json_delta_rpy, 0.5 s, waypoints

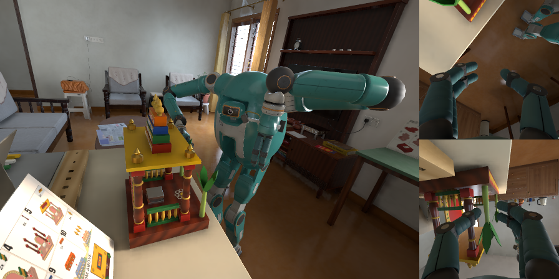R 373 -61 109, 47 80 -36, -86 51 3, 27, tips 0 -23 146, 12 21 147, -12 21 147. L 381 339 273, 0 0 -100, -93 -36 0, 40, tips 0 29 145, 12 -28 146, -12 -28 146. Base. Camera 881 596 539, -66 -64 -38, -73 68 12

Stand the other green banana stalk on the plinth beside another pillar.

{"right": {"position": {"x": -31.9, "y": -19.3, "z": 1.1}, "rotation": {"roll": 0.1, "pitch": -0.1, "yaw": 0.1}, "thumb": {"thumb_x": 0.0, "thumb_y": -0.3, "thumb_z": 0.0}, "index": {"index_x": 0.0, "index_y": 0.9, "index_z": 0.0}, "middle": {"middle_x": 0.0, "middle_y": 0.5, "middle_z": 0.0}}, "left": {"position": {"x": -0.1, "y": -0.5, "z": 0.3}, "rotation": {"roll": 0.1, "pitch": 0.0, "yaw": 0.0}, "grip": 0.31, "thumb": {"thumb_x": 0.0, "thumb_y": -0.2, "thumb_z": -0.1}, "index": {"index_x": 0.0, "index_y": -0.6, "index_z": 0.9}, "middle": {"middle_x": 0.0, "middle_y": -0.1, "middle_z": -0.1}}, "base": {"forward": 0.5, "left": 0.9, "turn_left": 0.0}}
